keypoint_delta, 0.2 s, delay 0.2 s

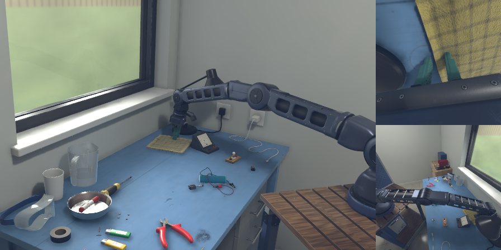R -18 740 1956, -10 99 3, -31 0 -95, 26. Camera 1506, 2 32 95, 100 -6 0

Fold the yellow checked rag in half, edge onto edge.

R500501500496501488504501511
